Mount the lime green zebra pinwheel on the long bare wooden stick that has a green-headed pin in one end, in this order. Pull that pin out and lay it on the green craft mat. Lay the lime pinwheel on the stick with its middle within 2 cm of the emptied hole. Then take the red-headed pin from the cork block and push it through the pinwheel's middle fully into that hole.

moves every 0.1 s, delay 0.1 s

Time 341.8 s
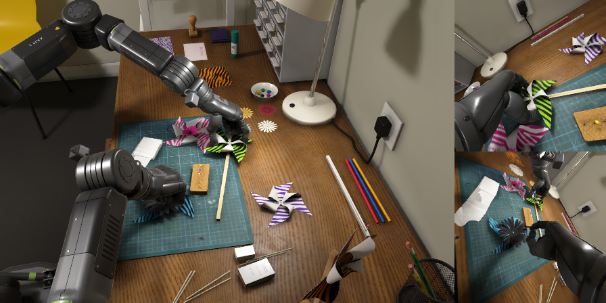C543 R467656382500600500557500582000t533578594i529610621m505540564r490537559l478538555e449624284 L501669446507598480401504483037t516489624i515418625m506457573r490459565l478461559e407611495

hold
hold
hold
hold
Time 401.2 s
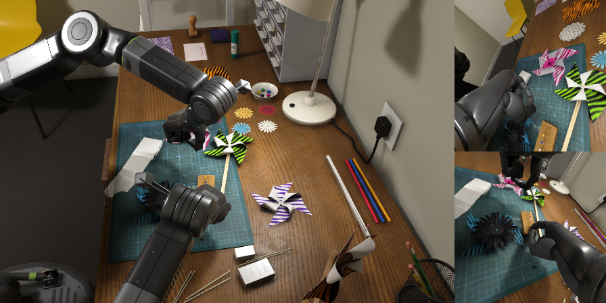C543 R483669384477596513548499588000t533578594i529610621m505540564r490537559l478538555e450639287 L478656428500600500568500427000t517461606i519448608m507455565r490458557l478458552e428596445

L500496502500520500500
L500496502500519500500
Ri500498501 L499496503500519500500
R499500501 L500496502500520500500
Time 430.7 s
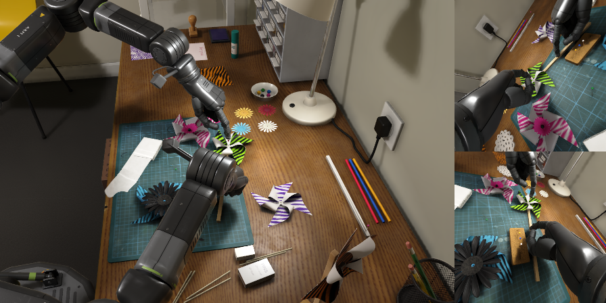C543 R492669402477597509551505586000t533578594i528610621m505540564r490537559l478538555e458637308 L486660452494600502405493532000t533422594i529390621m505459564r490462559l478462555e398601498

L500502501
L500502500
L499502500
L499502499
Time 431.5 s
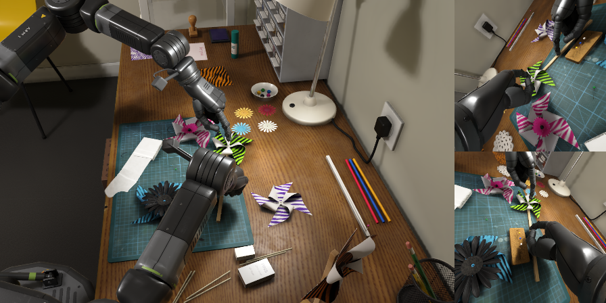C543 R493669402477597509551505586000t533578594i529610621m505540564r490537559l478538555e458637308 L487662453494600502405493532000t533422594i529389621m505459564r490462559l478462555e399602498

hold
hold
hold
hold
hold
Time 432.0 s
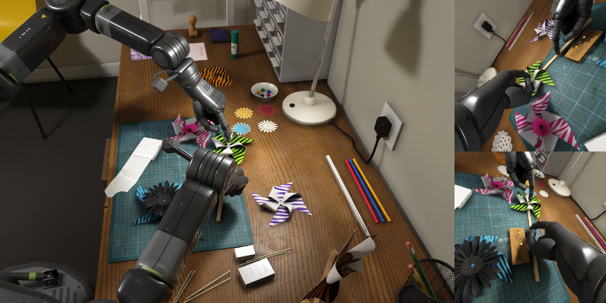C543 R493669402477597509551505586000t533578594i529610621m505540564r490537559l478538555e458637308 L487663453494600502405493532000t533422594i529390622m505459564r490462559l478462555e399602498

L499500500
L499501500
L499502500
hold
Li500501500
Li500501500
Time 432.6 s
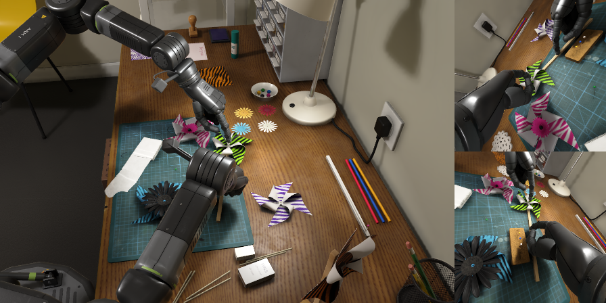C543 R493669402477597509551505586000t533578594i529610621m505540564r490537559l478538555e458637308 L487663453494600502405494532000t533422594i529389621m505459564r490462559l478462555e399602498

Ri499497501
L499501500i500502500
hold
L499498500
L499493500i500503501
L499487499
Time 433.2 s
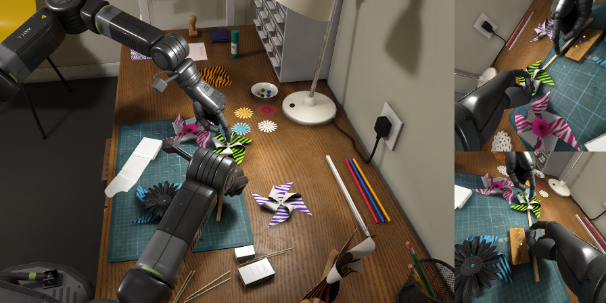C543 R493669402477597509551505586000t533578594i529610621m505540564r490537559l478538555e458637308 L487663453494600502405494532000t533422594i529390620m505459564r490462559l478462555e399602498

L499484499i500501501e501493496
L499487499i500499500
Li500498500
hold
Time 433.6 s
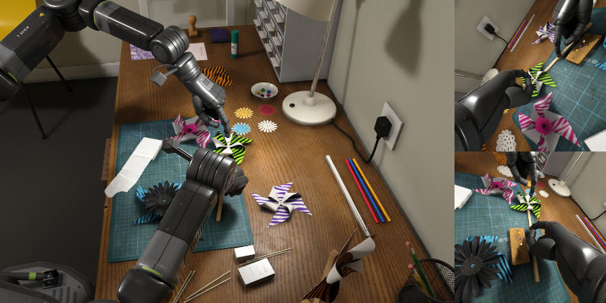C543 R493669402477597509551504586000t533578594i529610621m505540564r490537559l478538555e459638307 L486659453494600502405493532000t533422594i529391622m505459564r490462559l478462555e398600498

hold
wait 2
R500499500 L495498495
R501499502 L489497489500499500500
R502498504i500498501 L481497482500497500500
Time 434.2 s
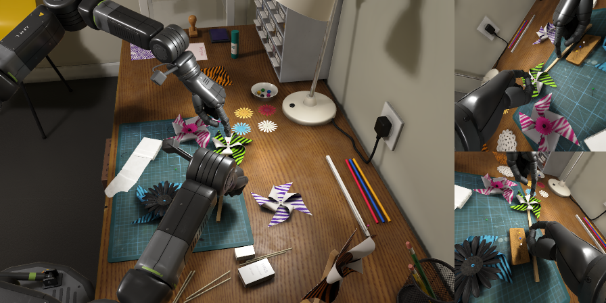C543 R493669402477597509551505586000t533578594i529609621m505540564r490537559l478538555e459637308 L486659452494600502405493532000t533422594i529390621m505459564r490462559l478462555e398600498

R503498504i500499501 L476497476500496500500
R502494503i500500501 L473496473500496500500e496486495
R500488500 L473496472500496500500e496483493
R498480495i500501500 L473496473500496500500e498488494
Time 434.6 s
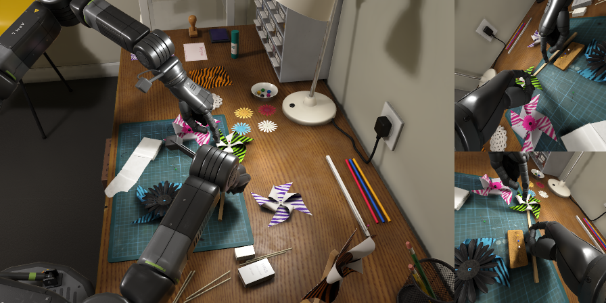C543 R494669404477597508551505586000t533578594i529608622m505540564r490537559l478538555e459637310 L478658444494600502404493528000t533422594i529390621m505459564r490462559l478462555e396596497

R497475490i500501499 L473497473500496500500e502498497
R496471486i500502499 L475499475500496501500
R496469486i500501499 L479502479500497501500
R497474487 L486510486500498500500
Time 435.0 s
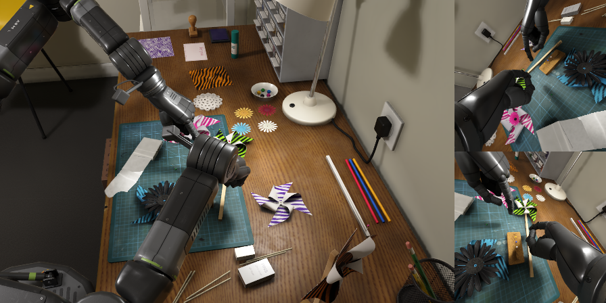C543 R493660401477597508551505586000t533578594i529609622m505540564r490537559l478538555e459633308 L468657433494600502403493522000t533422594i529390621m505459564r490462559l478462555e395592496

R497481491 L494519494
R498490495 L498525499
L500524501
L499519500
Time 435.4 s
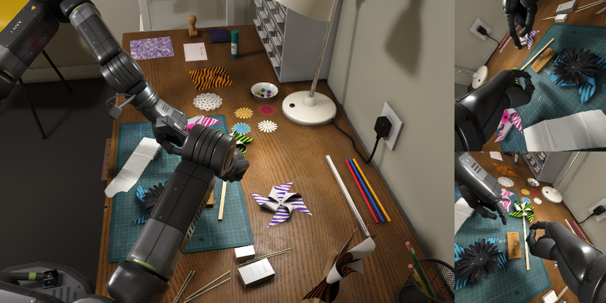C543 R492652397477597508551505586000t533578594i529610622m505540564r490537559l478538555e458629306 L465663430494600502402493520000t533422594i529390621m505459564r490462559l478462555e397594495

L499513500
L498508500
L498505500
L496503500e501500499
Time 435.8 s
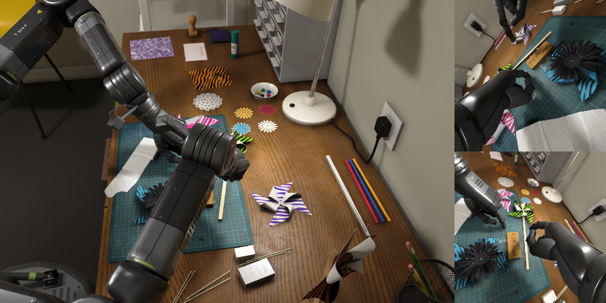C543 R492652397477597508551505586000t533578594i529610622m505540564r490537559l478538555e458629306 L465670430493600502402493520000t533422594i529390621m505459564r490462559l478462555e399597495

L494502501e498498501
L492501501
L491500501
L492499501i500503501
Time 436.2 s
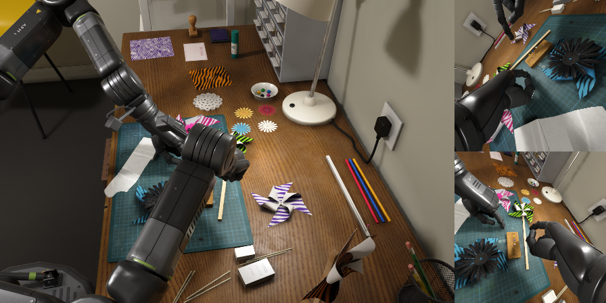C543 R492652397477597508551505586000t533578594i529610622m505540564r490537559l478538555e458629306 L463671430494600501402494520000t533422594i529387620m505459564r490462559l478462555e398596496

R499499500 L493497501i500504501
L495493501
L497488501i499504501
L499479503i500501500
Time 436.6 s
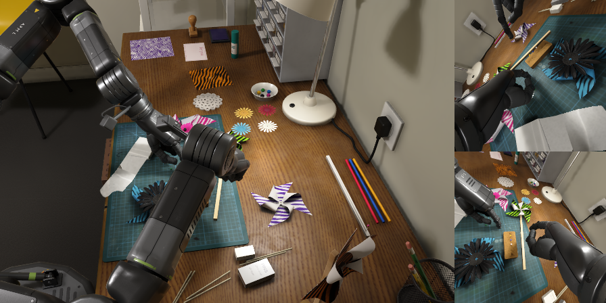C543 R492652397477597508551505586000t533578594i529610622m505540564r490537559l478538555e458629306 L461670430494600501402494520000t533422594i529390621m505459564r490462559l478462555e396596497

L500472506i500499500
L501467509
L501465509
L500471508
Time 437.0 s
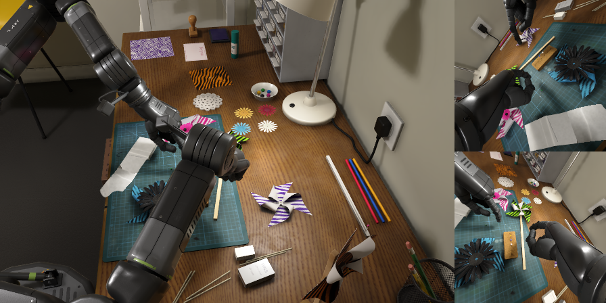C543 R492652397477597508551505586000t533578594i529610622m505540564r490537559l478538555e458629306 L461660432494600502402494520000t533422594i529390621m505459564r490462559l478462555e392593498

L500478505e496501503
L500488503e500505503
hold
hold
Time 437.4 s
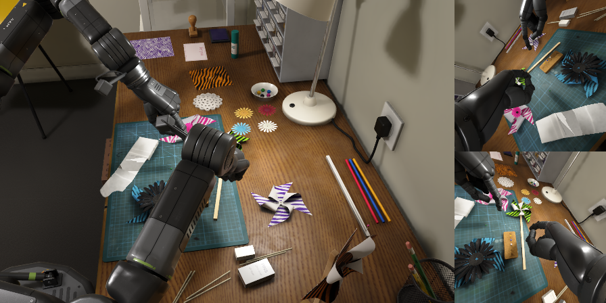C543 R492652397477597508551505586000t533578594i529610622m505540564r490537559l478538555e458629306 L461651435494600501402493520000t533422594i529390621m505459564r490462559l478462555e389593500

hold
hold
Rt500499503i499500500
Rt499485516i496499501m500501502r500501501
Rt494456530i491498502m501501505r500501503l501500501
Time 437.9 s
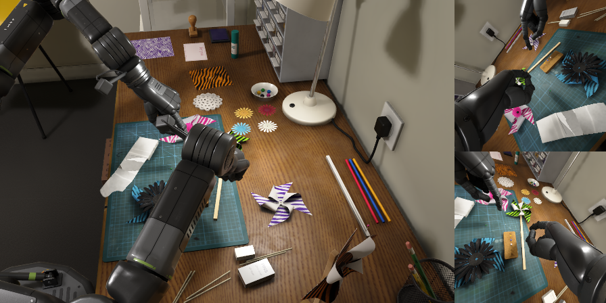C543 R492652397477597508551505586000t533577596i528610622m505540564r490537559l478538555e458629306 L461651435493600501402493520000t533422594i529390621m505459564r490462559l478462555e389593500

Rt489430527i492497502m501502508l501500502
Rt487433514i492496502r500502505
Rt488451500i495497501m500502505r500501504l500501504
Rt492475495i496499500m500502503l500501503
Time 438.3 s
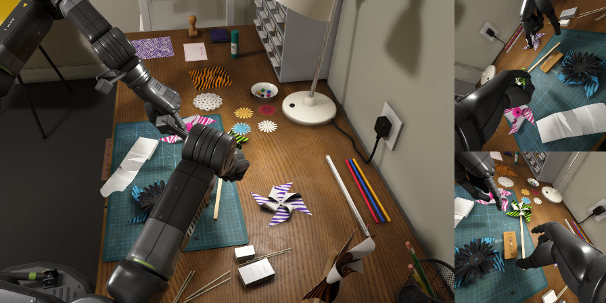C543 R492652397477597508551505586054t521505627i518606624m506542572r490539563l479538557e458629306 L461651435493600501402493520000t533422594i529390621m505459564r490462559l478462555e389593500

Rt496489497
Rr500501501
R498498502499502498500t500509501i500495502r500501501 L500499502
R495496506496506496500t500516502i500489502 L501498506
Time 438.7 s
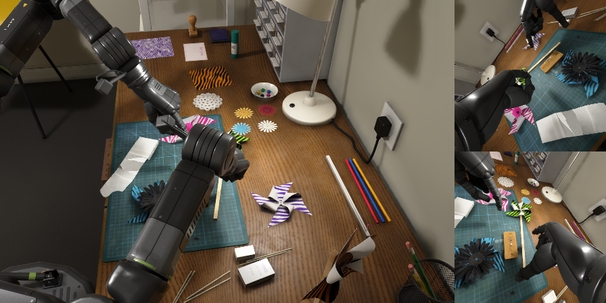C543 R492652397477597508551505586071t515488623i515606624m506544574r490540565l478539559e458629306 L461651435493600502402493520000t533422594i529390621m505459564r490462559l478462555e389593500

R492495511493510493500t500514501i500489502 L503497515
R490494515492512491500t500511500i500488500e502479512 L506496525500500499500
R489493516491513490500t500509499i500490499 L510495535
R490493516491514489500t500509499i500491499 L512494542500500498500
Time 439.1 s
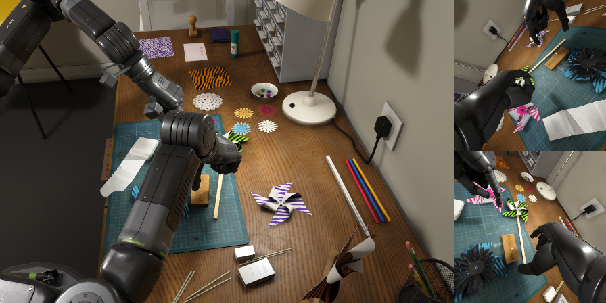C543 R490651401487599502563507577046t515506625i515590626m506544574r490540566l478539559e459624308 L463650442494600502402494520000t533422594i529390621m505459564r490462559l478462555e387595502

R490494515491514489500t500505500 L513493546
R491495515491514490500t500504500i500494500 L514493547499500498500e486512511
R491495513491514490500t500506500i500492500 L514492547
R492496512491514490500t499500500i500498500 L514492547500500498500
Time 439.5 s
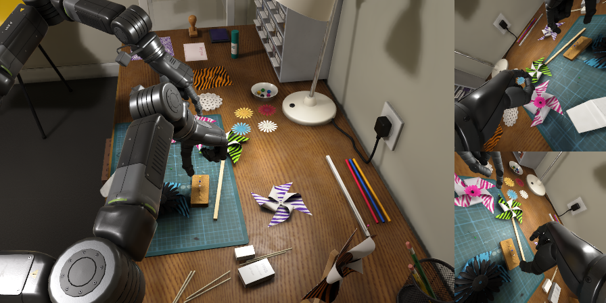C543 R487649407501600491577505563034t515514624i515581625m506544574r490540566l478539559e459616316 L468648461496600500402496521000t533422594i529390621m505459564r490462559l478462555e380601507

R492497511490514490500t500504500i500494500 L514492547500500498500
R493498510490514491500t500498500i500501500 L514492547500500498500
R495499508489514493500t500499500 L513494544500500498500
R496500507488514495500 L512494539e500504501
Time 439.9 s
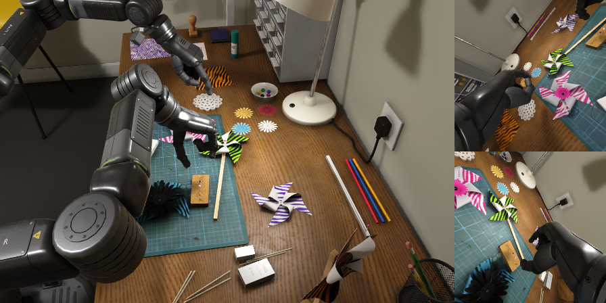C543 R485648411511597477589501547030t515516624i515577625m506544574r490540566l478539559e458609329 L474646480498600500402498521000t533422594i529390621m505459564r490462559l478462555e377605510

R497503506488514496500 L509495530e503500499
R497504505488515497500 L506495520
R499505502488515497500e490493538 L503496510500500499500
R499506501488515497500
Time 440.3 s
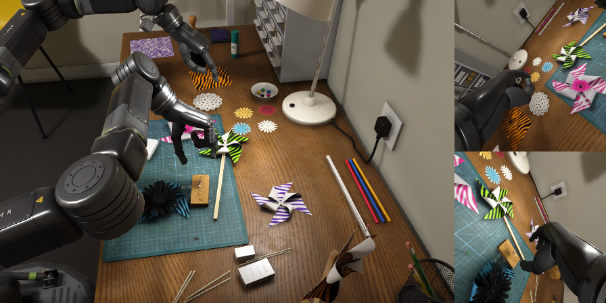C543 R484649413509591459596502527032t515515624i515579625m506544574r490540566l478539559e455605344 L477644491499600500402499521000t533422594i529390621m505459564r490462559l478462555e378606510

R500506501487515497500
R500506501488515497500
R500508500489513498500
R500511500492509498500
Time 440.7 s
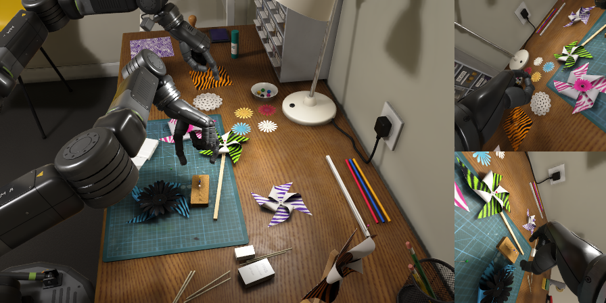C543 R484652413503582443600501507032t515515624i515579625m506544574r490540566l478539559e451604358 L477644492500600500402500521000t533422594i529390621m505459564r490462559l478462555e378607510

R499513499495505499500 L499499499
R499514499
R499512498
R499506499
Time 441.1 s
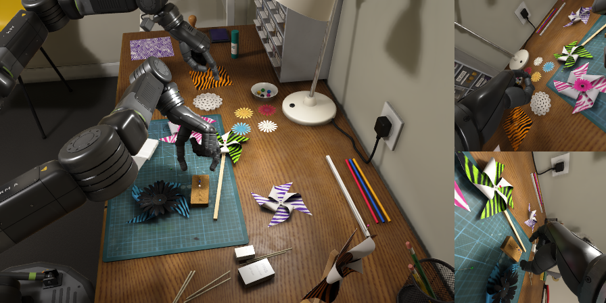C543 R484657413500579438600500500032t515515624i515579625m506544574r490540566l478539559e449608364 L477644492500600500402500521000t533422594i529390621m505459564r490462559l478462555e378607510

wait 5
L499498498
hold
hold
hold
R500504499
R500509499e503514501
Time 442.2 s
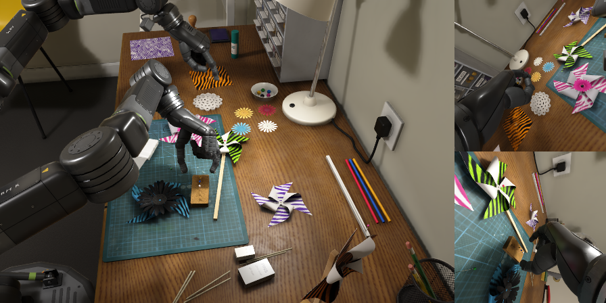C543 R484658413500579438600500500032t515515624i515579625m506544574r490540566l478539559e449609364 L477644492500600500402500521000t533422594i529390621m505459564r490462559l478462555e377607510

R500515499500499500500e504518500
R500517499e504519500
R500517498
R500515499
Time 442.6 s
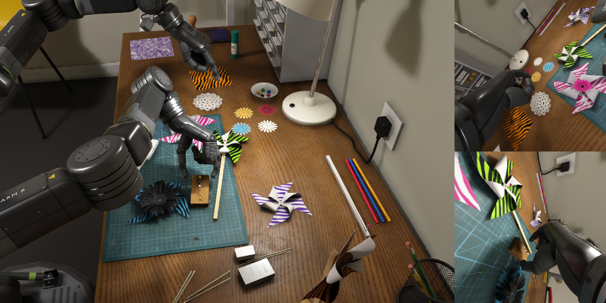C543 R484664413501579438600500501032t515515624i515579625m506544574r490540566l478539559e451614364 L477644492500600500402500521000t533422594i529390621m505459564r490462559l478462555e377606510

R500512499
R499510499
hold
hold
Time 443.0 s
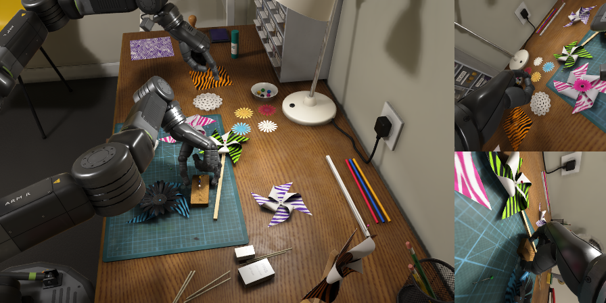C543 R484669413501579438600500501032t515515624i515579625m506544574r490540566l478539559e451618364 L477644492500600500402500521000t533422594i529390621m505459564r490462559l478462555e377607510

hold
R499499499t500503500i500498500
Rt500505500i500495500
Rt500505500
Rt500504500i500496500
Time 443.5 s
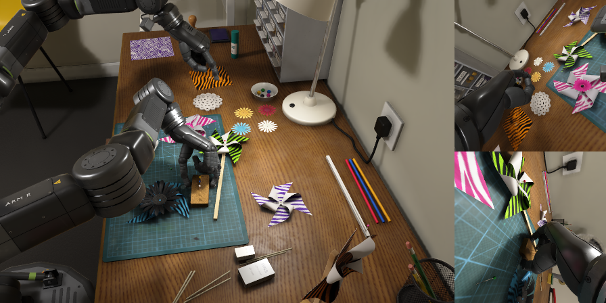C543 R484670413501579438600500501027t515518624i515576625m506544574r490540566l478539559e451618364 L477644492500600500402500521000t533422594i529390621m505459564r490462559l478462555e377607510

Rt501504500i500496500
Rt501504500i500496500
Rt501504500i500496500
Rt500503500i500498500
Rt501507499i501494499m500500498r500500498l501500499
Rt501511498i501489498m500500497r500500497l501500497
Rt501507499i501493499m500500497
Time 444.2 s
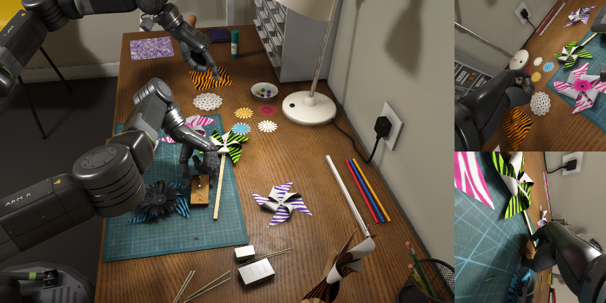C543 R484670413501579438600500501022t515521625i515573625m506544573r490540565l479539559e451618364 L477644492500600500402500521000t533422594i529390621m505459564r490462559l478462555e377607510

Rt500503499i500496499m500500497r500500497l501500497
Rt501503499m500500497r500500497
Rm500500497l500501498
Rm500500497r499501498
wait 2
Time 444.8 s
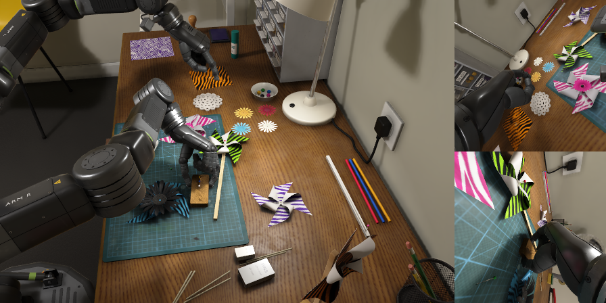C543 R484670413501579438600500501022t515521624i515572625m506544567r490540560l479540554e451618364 L477644492500600500402500521000t533422594i529390621m505459564r490462559l478462555e377607510

R499492499
R500484499
R501473497
R503468494500499500500
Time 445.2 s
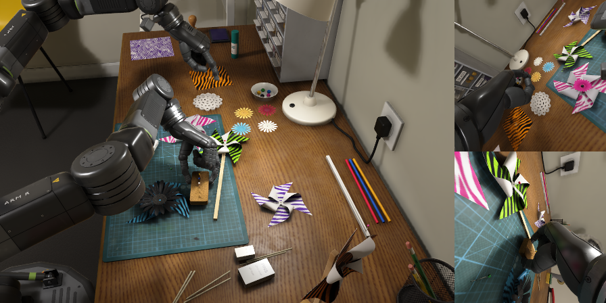C543 R484666413501579438600500501022t515520624i515572625m506544567r490541560l479540554e451616364 L477644492500600500402500521000t533422594i529390621m505459564r490462559l478462555e377607510

R512469485500496500500
R521476475500492500500
R531485464500489500500e510484459 L500499498
R537490458500487500500t499505500i501497500r500501500e509483453
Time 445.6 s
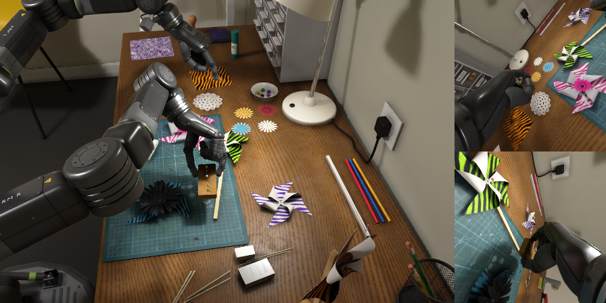C543 R490656406505579438600500508022t515520624i515572625m506544566r490541560l479540554e452609357 L477644492500600500402500521000t533422594i529390621m505459564r490462559l478462555e377607510

R539494455501487500500
R540495455501487500500
R540495455500487499500t500505499i500494499
R540496455500486499500t500506499i500493499
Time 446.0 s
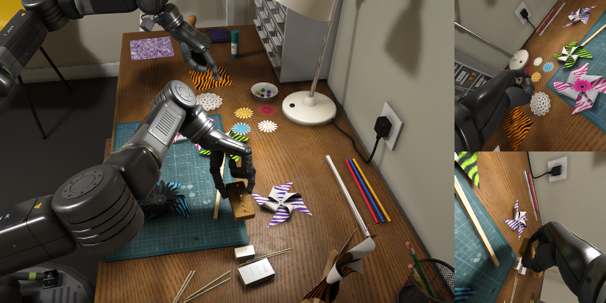C543 R507654390516579441597500526022t514521625i515573625m506544566r490541560l479540554e456604338 L477644492500600500402500521000t533422594i529390621m505459564r490462559l478462555e378607510

R540499454500486500500t501507499i501492499r500501499l500501499
R540501454500486500500t501508499i501491499m500501499r500501498
R540504454500487500500t501509498i501490498m500501498r500501498l500501498
R540505455501487500500t501511498i501489498m500501497r500501498
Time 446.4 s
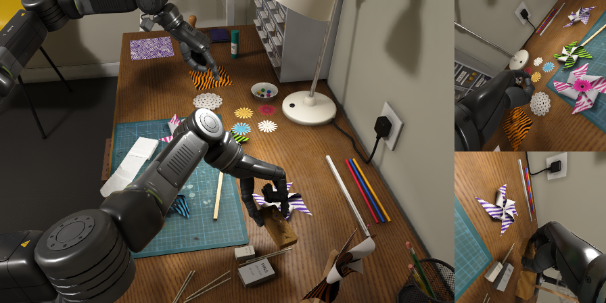C543 R524654373527579444590500544022t515521624i515572625m506544566r490542559l478541553e457605319 L477644492500600500402500521000t533422594i529390621m505459564r490462559l478462555e377607510

R540505455501487500500t501512498r500501498l500501498
R539505456500486499500
R533509461500488499500m500500499
R524515471500491499500i502488498
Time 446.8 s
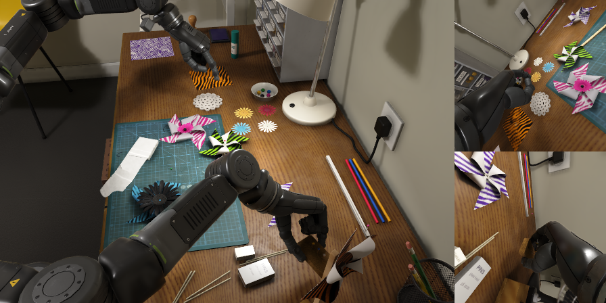C543 R541657356536579450581501559022t515522624i515572625m506545563r490543556l478542551e456610305 L477644492500600500402500521000t533422594i529390621m505459564r490462559l478462555e377607510

R514521482501495500500
R507525492
R502523498t500508498i500492498
R500519499500500499500t500505499i500495499m500500501l501499501
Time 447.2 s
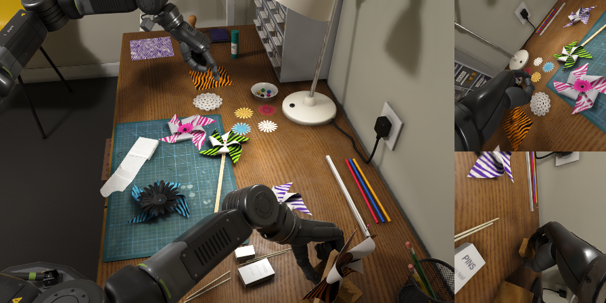C543 R547665350539579453577500564022t515522624i516572626m506545563r490543556l478542551e455616300 L477644492500600500402500521000t533422594i529390621m505459564r490462559l478462555e377607510

R498513499m500499502r500499501
R498509499m500499503r500499502l501499502
hold
hold
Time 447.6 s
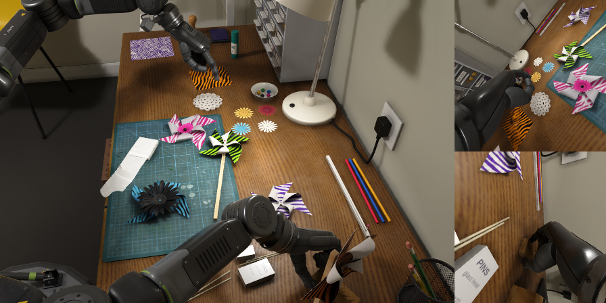C543 R547671350540579453577500564022t514521624i515572625m506544565r490542558l479541553e456619300 L477644491500600500402500521000t533422594i529390621m505459564r490462559l478462555e377607510

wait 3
R499500500
hold
hold
Rt502507499i501494499m500500501r500500501
Rt502508499i501493499m500501500r499500500
Rt502509498i501491498m500500499r500501499l500500499
Rt501505499i501496499m500500499r500500499
Rt500499500i500501500m500499500r501500500l501500500
Rm500500501r500500501l500500501
Rt500498500i500502500
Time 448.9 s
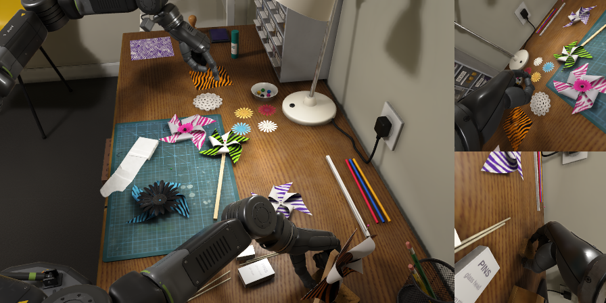C543 R547671350540579453577500564023t514520624i515573625m506544566r491542558l479541553e456619300 L477644492500600500402500521000t533422594i529390621m505459564r490462559l478462555e377607510

Rt500498500i500502500
Rt500497500i500503500
Rt501491500i501510500m500499503r500500502l500500502
Rt501489500i500513500m500499505
Rt502490500i501512500m500500506
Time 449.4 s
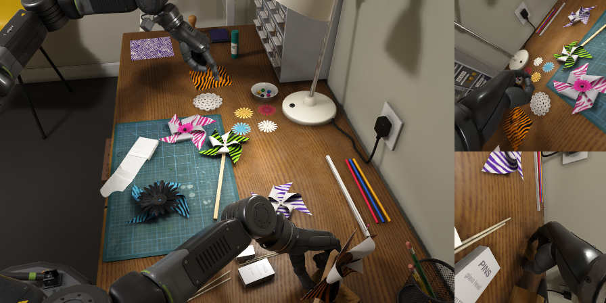C543 R547671350540579453577500564032t514514624i515579625m506544568r490542560l478541555e456619300 L477644492500600500402500521000t533422594i529390621m505459564r490462559l478462555e377607510

Rt502493500i501508500r500500502l500500502
Ri501503500m500500503
Rt501501500r500498505l501498504
Rt501510500i500492500r500498503l501498502
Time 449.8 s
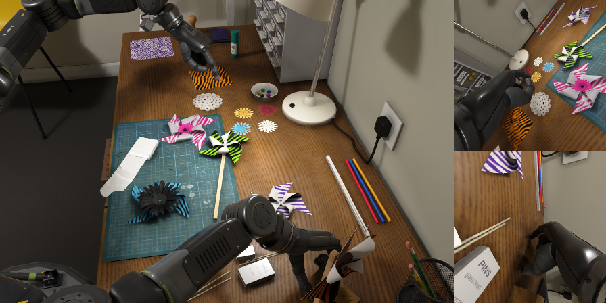C543 R547671350540579453577500564045t515506624i515588625m506544574r490542562l478541557e456619300 L477644492500600500402500521000t533422594i529390621m505459564r490462559l478462555e377607510

Rt501519499i500484500m500500497r500499499l501500499
Rt502525497i501476498l501500497
Rt502515498i502483498m500500497r500500497
Rt501510498i501490498m500500497r500500497l500500498
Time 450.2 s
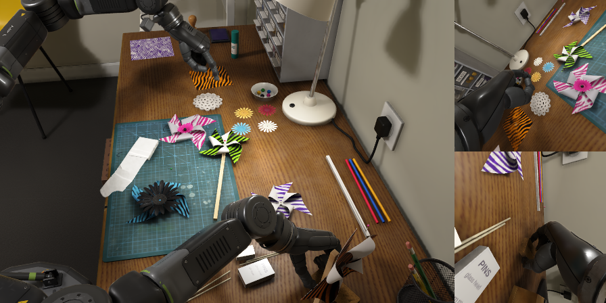C543 R547671350540579453577500564020t515523623i515574625m506543571r490541563l479539556e456619300 L477644492500600500402500521000t533422594i529390621m505459564r490462559l478462555e377607510

Rt500502500i500498500m500500497l500500498
R499498499t500497501i500503501m500500497r500500497l500501498
R499493499m500500499r500501500l500501500
R500484499i500502500m500500502r500500503l500500502
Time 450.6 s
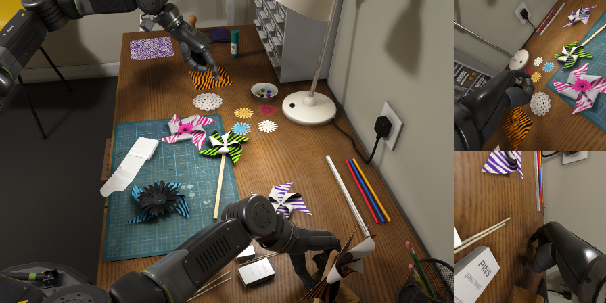C543 R547671350539579453577500564023t515521624i515575626m506543568r490540560l479540554e456619300 L477644492500600500402500521000t533422594i529390621m505459564r490462559l478462555e377607510

R500472499t500490500i500507500m500500504l500499503
R499465499t500494500i500503500m500500506r500499505l500499505
R498462500t500492500i500505500r500499503
R499468499i500503500l500500502
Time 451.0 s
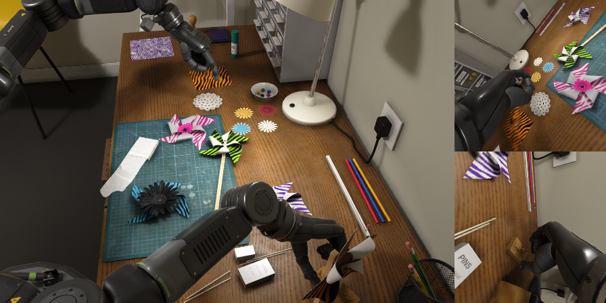C543 R547660350540579453577500564033t515514624i515580626m506543573r491540564l479539559e455615300 L477644491500600500402500521000t533422594i529390621m505459564r490462559l478462555e377607510

R499477500r500500501
R499487500
hold
hold
